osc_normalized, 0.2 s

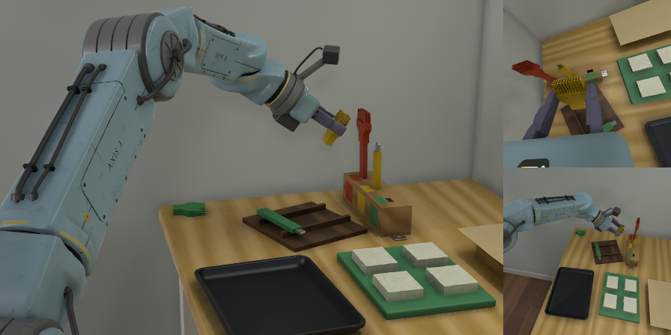R 814 -75 184, 45 -68 -58, -85 -52 -5, 42. Camera -421 -431 528, 88 36 -31, 37 -93 -1

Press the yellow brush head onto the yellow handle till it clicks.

[0.173, -0.095, 0.030, -0.196, -0.110, 0.031, 0.10]
